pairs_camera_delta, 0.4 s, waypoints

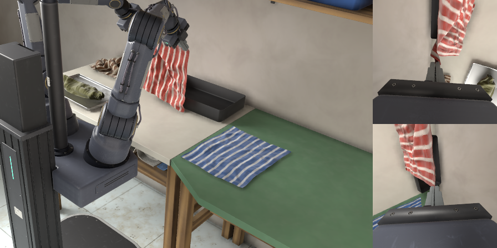R -6 -305 1786, 37 43 82, 52 -83 20, 0. L -193 -391 1914, 37 43 82, -52 83 -20, 1. Base. Camera 919, 7 -87 -49

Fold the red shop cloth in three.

R: position x=-22 y=+44 z=-21 rotation rx=-6.8 ry=-3.0 rz=+4.3 grip=-1 | L: position x=-32 y=+39 z=-13 rotation rx=-6.3 ry=-2.9 rz=+4.6 grip=-1 | base forward=+0 left=+0 turn_left=+0.0
